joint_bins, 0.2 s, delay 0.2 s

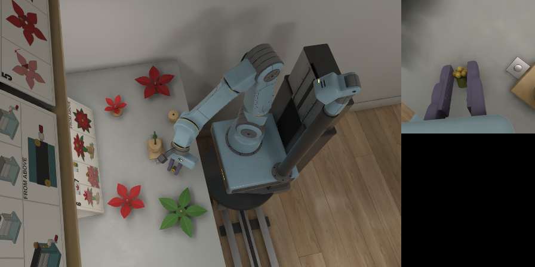R joints 28 1 42 136 49 25 92, 420 151 32, 38 42 -82, 74 -68 0, 19. Torso joints 346. Camera 517 626 1337, -16 -41 -90, -97 22 8

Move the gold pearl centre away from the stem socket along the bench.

127 133 130 130 137 121 122 0 128
